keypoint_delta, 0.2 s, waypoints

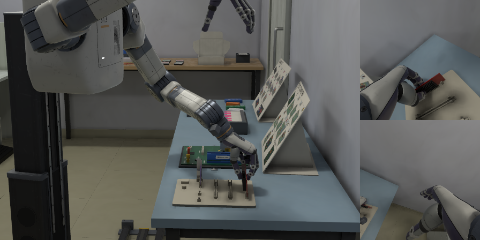R 122 95 1453, 0 100 0, 96 0 -29, 96, tips 15 -12 123, 21 106 124, 4 106 125, -13 107 122, -28 104 102. L 199 565 1667, 4 100 -1, -100 4 7, 8, tips 15 -36 124, 24 -59 126, 6 -58 126, -10 -41 65, -21 -39 59. Base. Camera 1431, 0 23 97, 100 0 0

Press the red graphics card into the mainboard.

R500500500 L499497500508499500493500501t502486494i498509496m500510496r500500497l501500497 B500500500
